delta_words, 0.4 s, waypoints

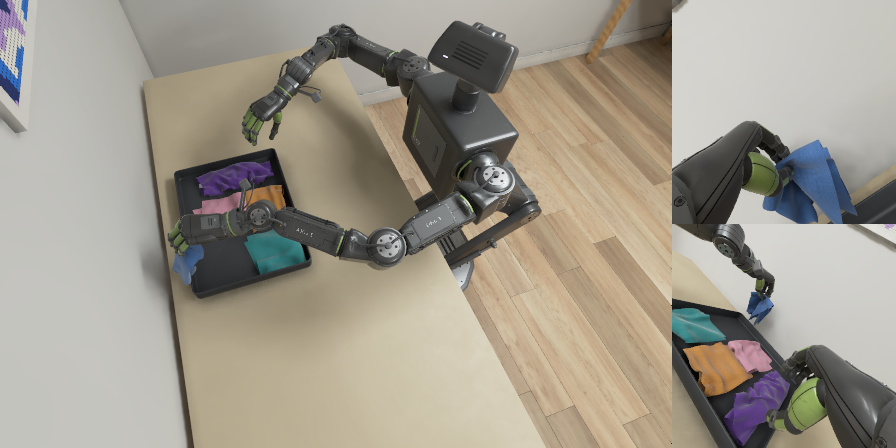R -216 909 859, -29 92 -28, -65 -40 -64, 56, tips 15 12 124, 21 82 126, 4 83 125, -12 83 121, -27 85 109. L -371 872 483, -63 77 -12, 75 64 16, 1, tips 16 -40 122, 22 -55 125, 4 -56 125, -13 -50 122, -27 -53 110. Base. Camera 1835, 0 85 52, 100 0 0

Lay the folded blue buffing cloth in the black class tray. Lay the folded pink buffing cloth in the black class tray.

R right 0 open 1t500500500i500500500m500500500r500500500l500500500 L left 10 down 40 away 24 ccw 9 tipright 2 close 1t501489496i499508497m500504498r500500500l500499500 B500500500
